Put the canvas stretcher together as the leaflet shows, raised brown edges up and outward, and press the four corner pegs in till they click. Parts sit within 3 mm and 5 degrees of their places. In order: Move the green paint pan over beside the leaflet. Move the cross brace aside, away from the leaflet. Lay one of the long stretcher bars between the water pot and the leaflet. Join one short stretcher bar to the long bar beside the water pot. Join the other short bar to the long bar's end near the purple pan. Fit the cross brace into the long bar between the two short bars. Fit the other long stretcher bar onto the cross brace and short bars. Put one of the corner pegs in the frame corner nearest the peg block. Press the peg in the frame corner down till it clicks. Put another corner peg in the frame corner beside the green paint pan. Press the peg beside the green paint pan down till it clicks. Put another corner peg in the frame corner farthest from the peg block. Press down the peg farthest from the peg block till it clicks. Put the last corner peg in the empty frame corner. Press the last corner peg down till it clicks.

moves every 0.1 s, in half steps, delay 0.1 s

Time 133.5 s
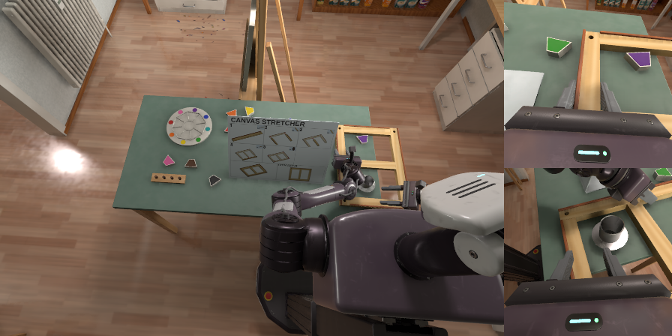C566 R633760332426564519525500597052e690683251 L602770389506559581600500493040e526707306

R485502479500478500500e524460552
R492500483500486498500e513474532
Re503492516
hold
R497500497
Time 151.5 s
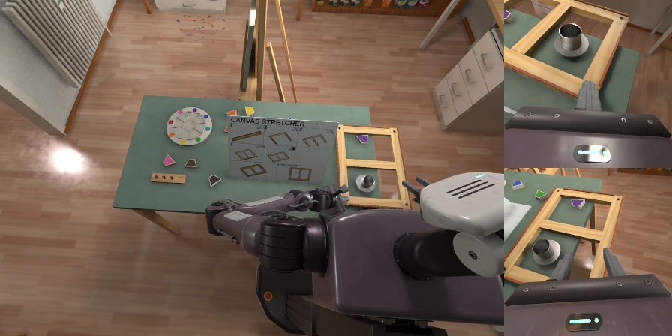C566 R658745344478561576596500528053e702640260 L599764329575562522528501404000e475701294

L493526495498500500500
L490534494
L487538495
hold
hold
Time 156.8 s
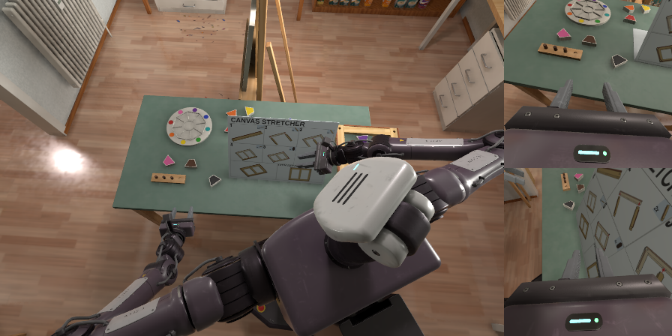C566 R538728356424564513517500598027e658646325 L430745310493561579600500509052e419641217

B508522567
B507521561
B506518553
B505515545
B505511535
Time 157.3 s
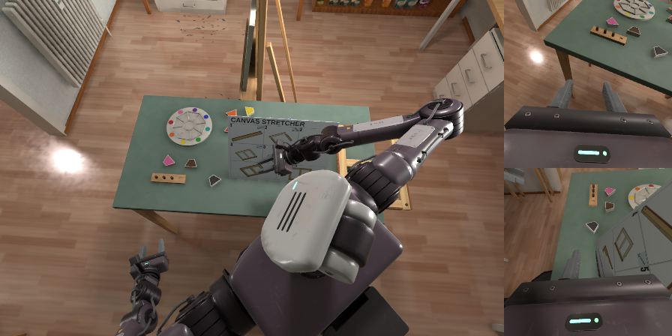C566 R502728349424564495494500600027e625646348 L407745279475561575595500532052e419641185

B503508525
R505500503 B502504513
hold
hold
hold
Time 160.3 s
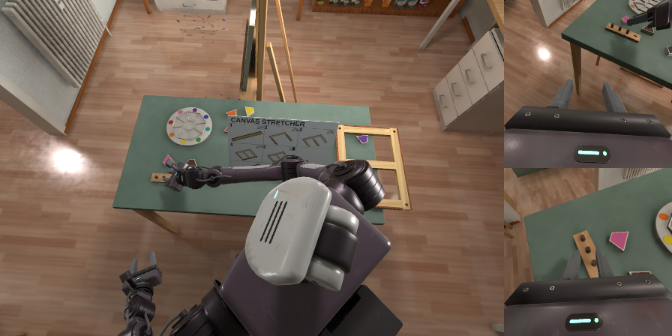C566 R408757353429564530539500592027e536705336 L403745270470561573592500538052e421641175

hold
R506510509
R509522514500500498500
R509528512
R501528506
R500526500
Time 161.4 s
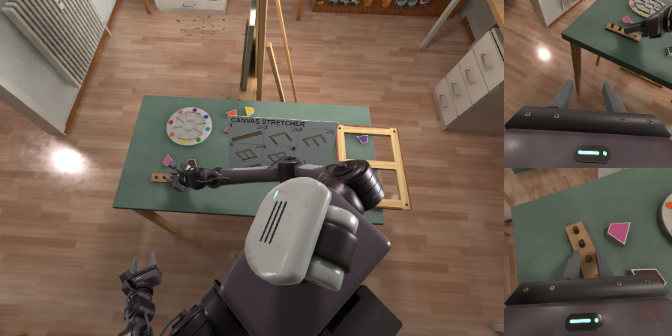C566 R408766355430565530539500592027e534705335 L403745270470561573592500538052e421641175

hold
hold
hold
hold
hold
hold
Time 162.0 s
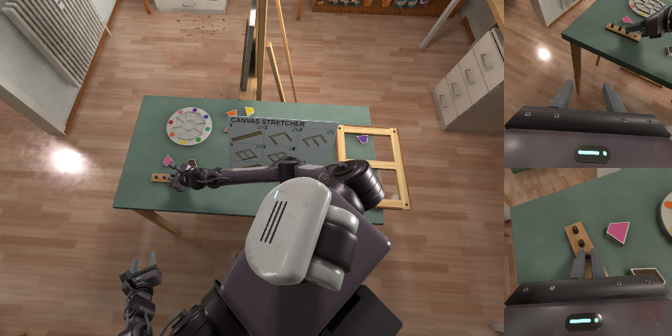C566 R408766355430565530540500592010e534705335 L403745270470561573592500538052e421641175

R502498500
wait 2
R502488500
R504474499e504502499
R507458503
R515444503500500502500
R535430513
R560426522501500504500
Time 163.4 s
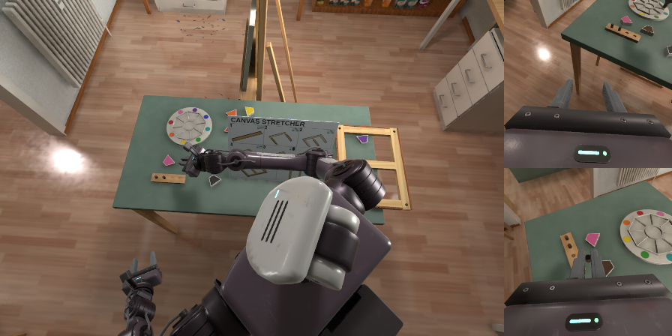C566 R429738362428562531539499592010e559705343 L403745270470561573592500538052e421641175

R580430530501500504500
R580428530501500504500e565482507
R580428530501500504500
R582428529501500504500
R582428529
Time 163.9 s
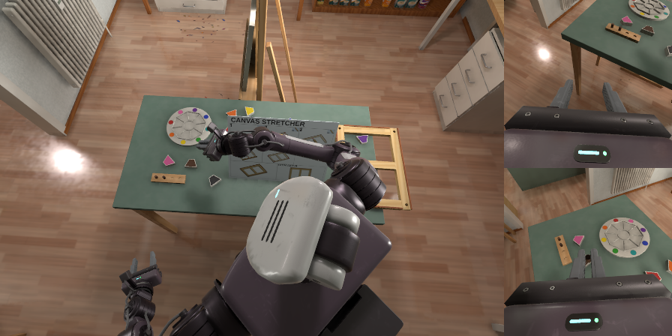C566 R450718370425558532539500592010e579699347 L403745270470561573592500538052e420641175

R580428530500500502500
R580432532501502504500
R585438535e569442508
R588446540e571436499
R591460550498500498500e570434491
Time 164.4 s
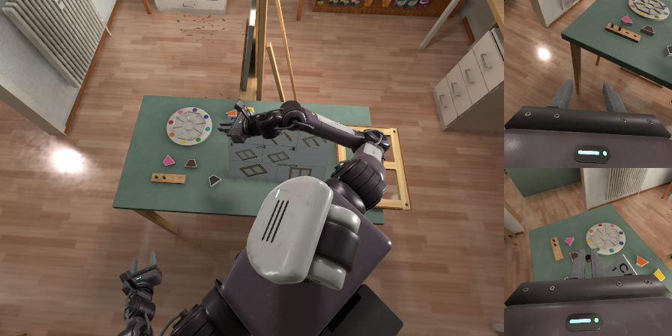C566 R472699379424556533540500592010e597685350 L403745270470561573592500538052e421641175

R592472556497502495500e559450481
R591490562496502493500e543476472
R588504567496502491500e531498471
R587516571496504489500
R587524571496504489500
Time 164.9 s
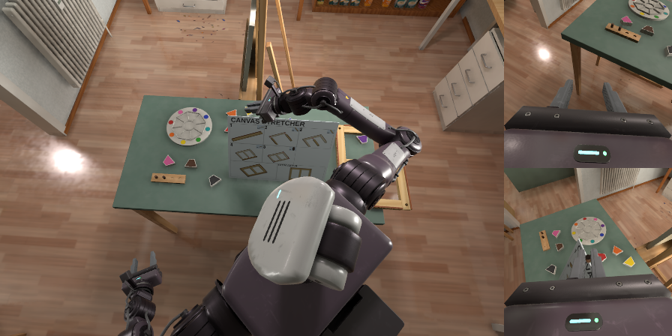C566 R497693394427560532540500592010e612675344 L403745270470561573592500538052e421641175

R588530567496504489500
R589534561496504491500
R589538551496502493500
R591542542497502495500
R593548533499502496500
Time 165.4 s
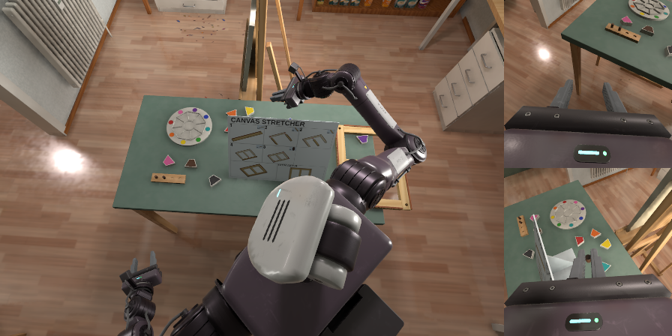C566 R520702412434568531543500590010e615676339 L403745270470561573592500538052e420641175

R593554523
R591558515
R590558509500498500500
R589560505500498502500
R589560505
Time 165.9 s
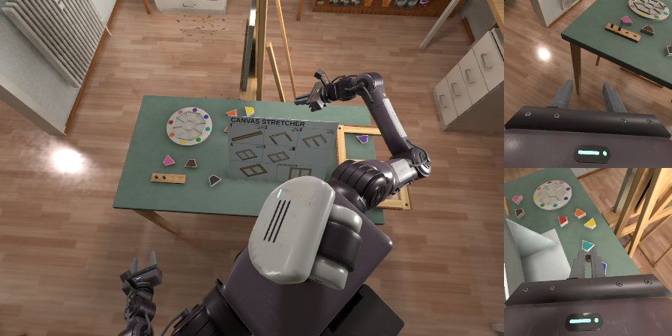C566 R546717418435569531543500590010e618680329 L403745270470561573592500538052e421641175

R589560505502500502500
R589560505502498502500
R589560505502498502500
R589560505500498502500
R587562504501500504500e509470523
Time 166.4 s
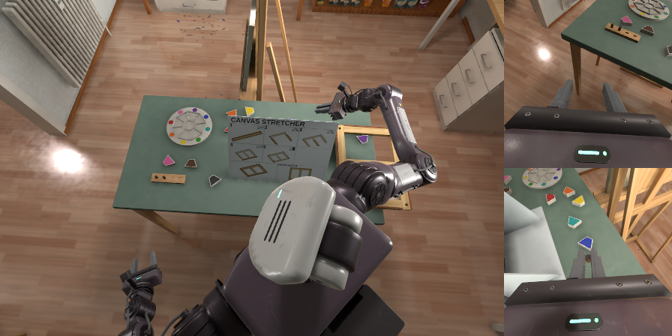C566 R571734420432567531541500591010e621679325 L403745270470561573592500538052e420641175

R585560506e511454532
R587560504502500502500e505448544
R582556503502498502500e491458553
R566544502e483476547
R547528502e486488532
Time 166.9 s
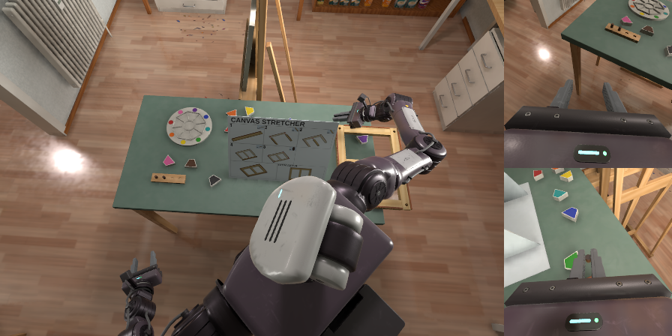C566 R594751422430565530540500592010e621668336 L403745270470561573592500538052e420641175

R526514498
hold
hold
hold
hold
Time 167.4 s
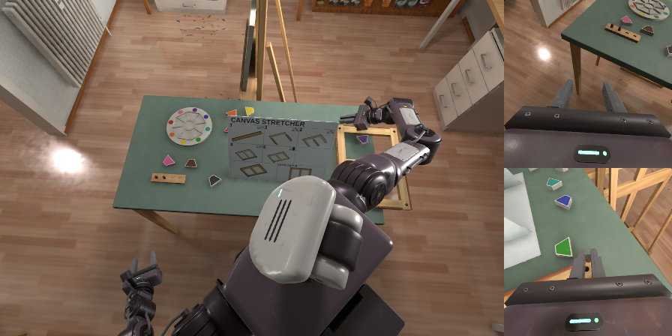C566 R601755422430565531540500592010e619667340 L403745270470561573592500538052e420641175

hold
hold
R497498497
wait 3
R508512488
R512528481
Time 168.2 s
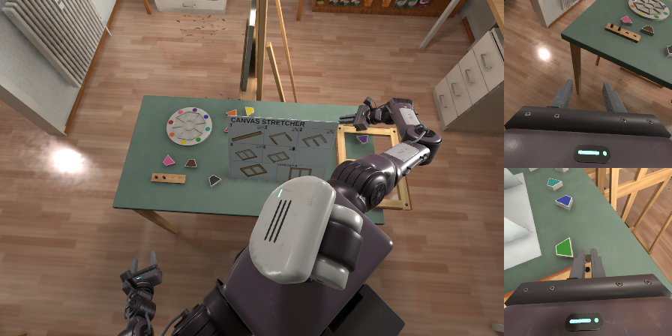C566 R601756422430565531540500592010e619667340 L403745270470561573592500538052e420641175

R509534486e495508503
R505528493e493506506
R502520498e491510506
R500518498e491512506
R500516498
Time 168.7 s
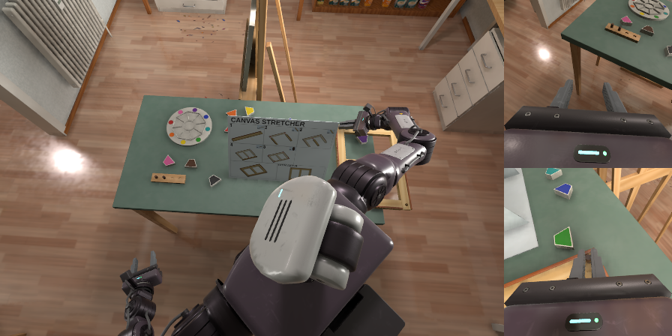C566 R602763420430565531540500592010e618669341 L403745270470561573592500538052e420641175

R500512498
R502506498
R501502496
R501502496500500500500
hold
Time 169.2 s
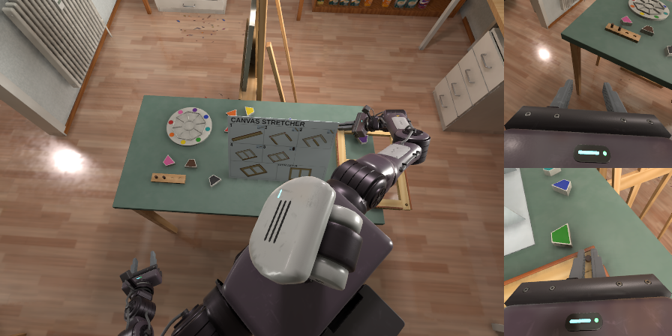C566 R602766420430564531540500592010e616671342 L403745270470561573592500538052e420641175

hold
R501502496500500500510
R501502496500500498506
hold
hold
hold
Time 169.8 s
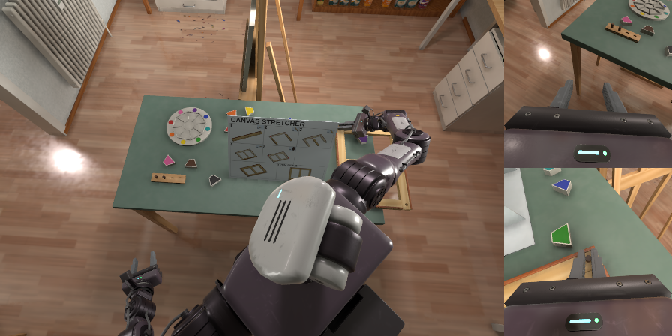C566 R602766420430564531540499592010e616671342 L403745270470561573592500538052e420641175

hold
R500500498
R500490498500500500500
R501478496
R501480496
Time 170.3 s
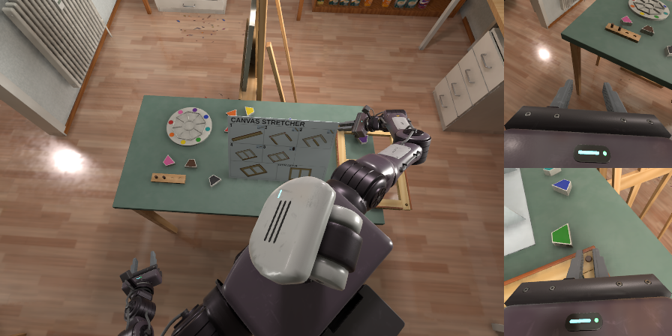C566 R602766420430564531540500592016e617671341 L403745270470561573592500538052e420641175

hold
hold
R498498498500500500484
hold
hold
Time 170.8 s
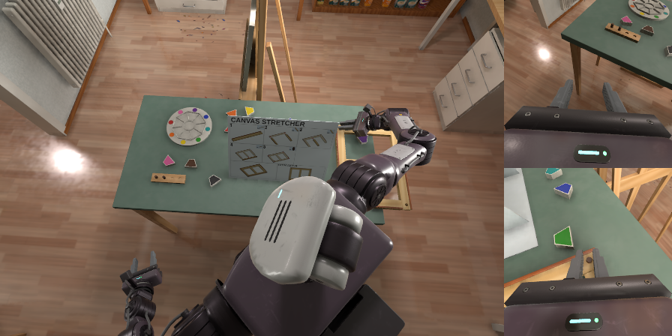C566 R602763419430564531540500592016e618669340 L403745270470561573592500538052e420641175

R502498498
hold
hold
hold
R501506496
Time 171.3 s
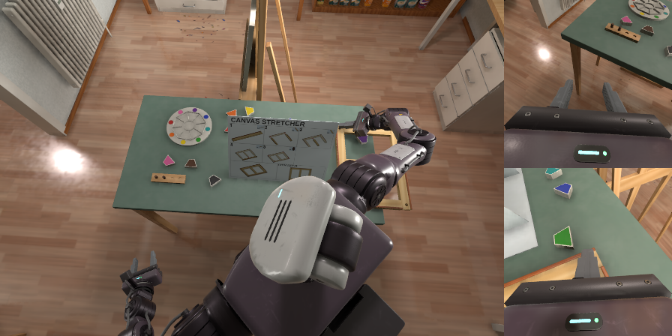C566 R602763419430564531540500592000e618669340 L403745270470561573592500538052e420641175

R501516494
R501520494
R501520494
R502530489
R504536489
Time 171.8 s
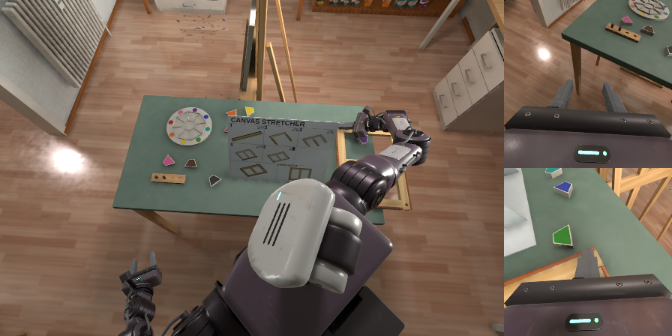C566 R602765419429563531540499592000e616671341 L403745269470561573592500538052e420641175

R506536490
hold
hold
hold
R503510495
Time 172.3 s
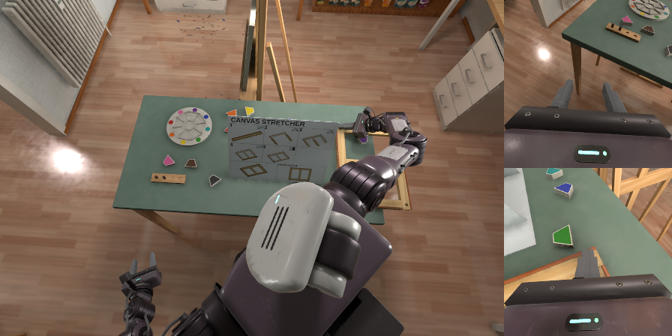C566 R602765419428562532539498592000e615673342 L403745269470561573592500538052e420641175

R502484498493502495526
R502454500
R505426495500498498500
R507418484
R506412480e531462465
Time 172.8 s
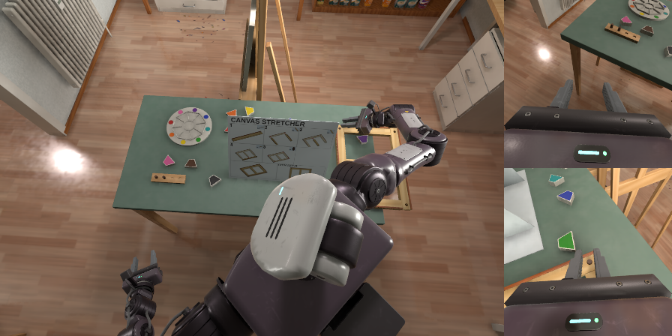C566 R604755419430564530540500592026e622665337 L403745271470561573592500538052e421641175

R506408478500498500500e527472462
R501402477500496500500e524482458
R496398474500496502500e519498453
R487394470500496502500e514510450
R478394464500496502500e514508450
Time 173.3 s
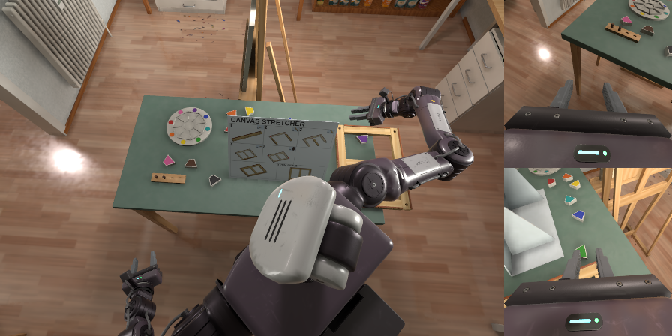C566 R604729412430565529538500593026e629659325 L403745270470561573592500538052e420641175

R467400460500494502500e508510451
R454406459
R442412459501496504500
R434420459501494504500
R425430457
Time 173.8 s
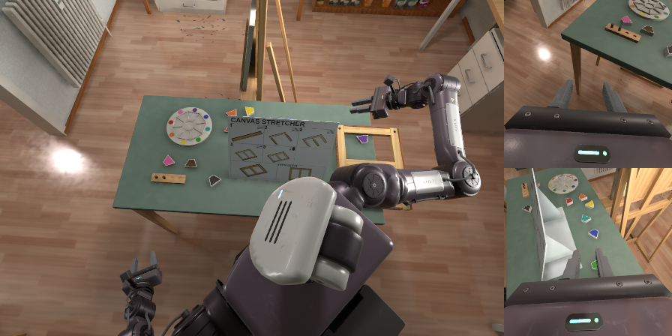C566 R592703402428564526534500594026e632662311 L403745270470561573592500538052e420641175

R419440456500496502500
R415448455500496502500
R409454456500494502500e496516489
R405462459e497512495
R403468457500496502500e494516501
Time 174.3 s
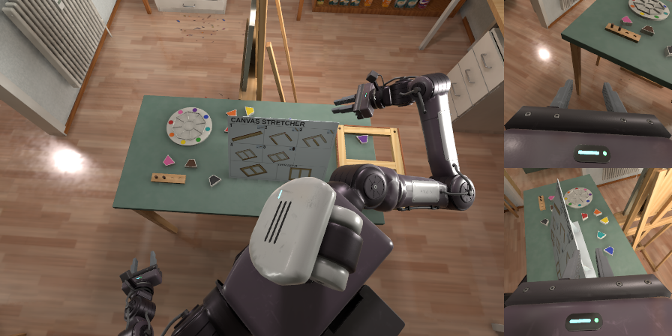C566 R568689390427564524530499595026e631667305 L403745270470561573592500538052e420641175

R403472457501496504500
R401478460501496504500
R399484460500496502500
R400486462500496502500
R400490462500496502500
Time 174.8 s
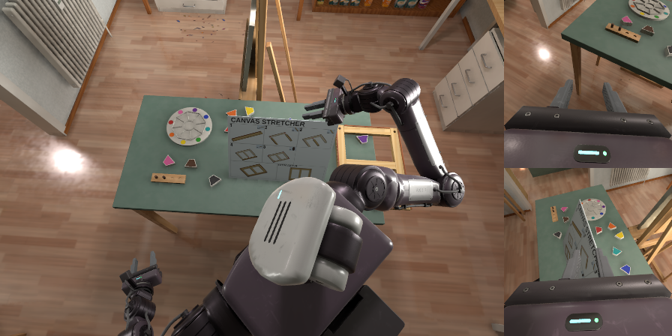C566 R540683380425563522527499596026e629672309 L403745270470561573592500538052e420641175

R402492462500496502500
R426496471
R455498483
R471498488500498502500
R475498489
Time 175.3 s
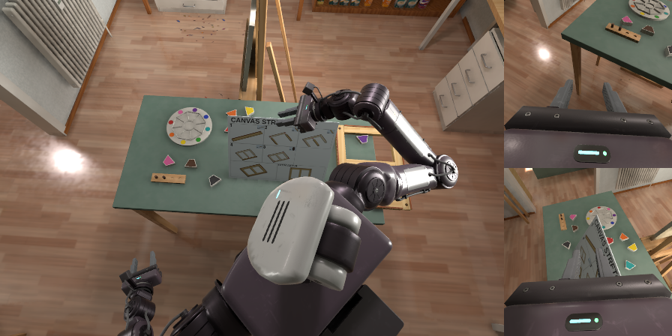C566 R519681373424562520525499597026e627670320 L403745270470561573592500538052e420641175

R476500491e491502524
R474500491e478526531
R473498489e455558540
R471500488e436576546
R465500487500498500500e427572549
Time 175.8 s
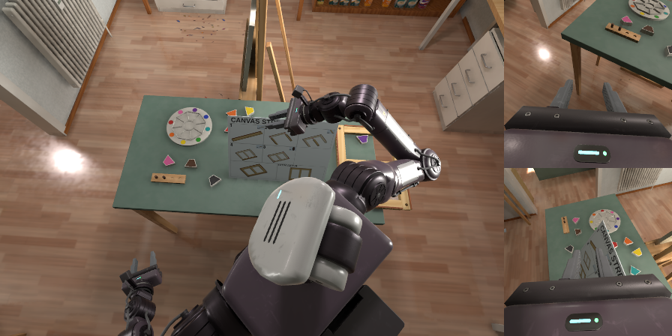C566 R512682370424562520525499597026e622676328 L403745270470561573592500538052e420641175

R462498486e434550545
R462496486500498500500e454524541
R462498486e467508538
R453500481500498502500e467500538
R429502474500496502500e485460554
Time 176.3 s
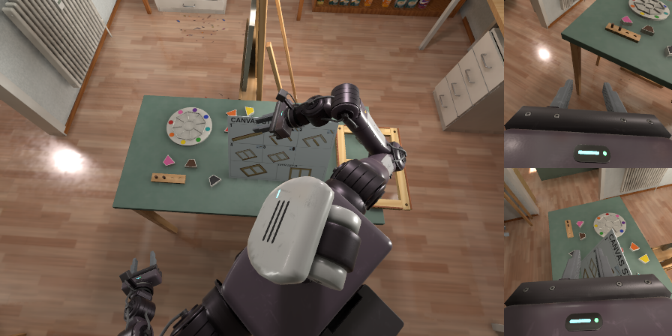C566 R500682367424562519523500597026e606687340 L403745270470561573592500538052e420641175

R416504471e501414571
R423508476500498502500e490420566
R432508478e469452556
R432508480
R421512476498498502500
